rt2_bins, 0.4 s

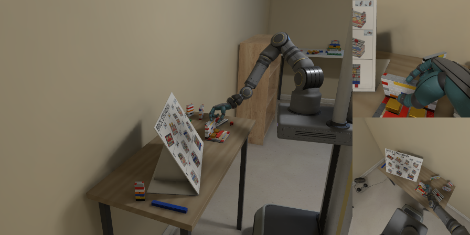R 475 62 87, 16 69 -71, 98 -17 6, 16, tips 13 18 104, 17 58 105, 5 36 62. Base. Camera 224 1447 654, 29 -88 -37, -95 -30 -3

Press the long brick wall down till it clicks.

0 127 128 129 128 128 128 199 128 128 128 126 129 128 128 128 128 128 128 128
